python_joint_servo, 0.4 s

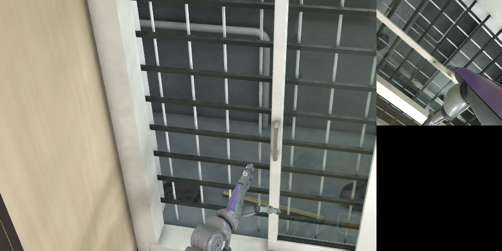R joints 67 113 126 -15 -23 -76, 309 -740 1314, -34 -94 0, 94 -34 0, 93, tips 15 -10 122, 27 140 92, 5 150 97, -18 142 92, -38 121 81. Torso joints 597. Camera -579 -37 2628, 65 -35 -68, -52 -85 -7
arm.servo_j([1.164, 1.965, 0.126, -0.268, -0.408, -1.325])
arm.gripper.move(0.093)
arm.move_thumb(0.015, -0.010, 0.122)
arm.move_index(0.027, 0.140, 0.092)
arm.move_middle(0.005, 0.150, 0.097)
arm.move_ring(-0.018, 0.142, 0.092)
arm.move_little(-0.038, 0.121, 0.081)
torso.move(0.597)

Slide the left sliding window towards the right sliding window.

finish()
